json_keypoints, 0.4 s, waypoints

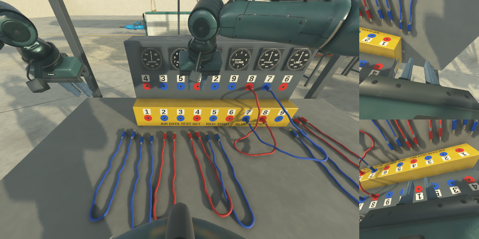R 542 -54 238, 42 -1 -91, 1 100 -1, 28. L 511 317 231, 42 -1 -91, 1 100 -1, 28. Base. Head 0 40. Camera 115 1 444, 77 0 -64, 0 -100 0
{"right": {"points": [490.8, -53.2, 346.7, 541.5, -78.1, 238.2, 541.9, -30.5, 237.9]}, "left": {"points": [459.9, 318.3, 339.3, 511.1, 341.4, 230.5, 510.7, 293.2, 230.8]}, "base": [0.0, 0.0, 0.000], "head": [0.001, 0.691]}

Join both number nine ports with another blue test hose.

{"right": {"points": [448.2, 44.7, 254.8, 500.8, 24.1, 146.2, 497.2, 71.7, 145.9]}, "left": {"points": [415.3, 308.1, 233.1, 461.8, 339.1, 124.2, 468.8, 291.4, 124.3]}, "base": [0.0, -0.4, 0.000], "head": [0.000, 0.690]}
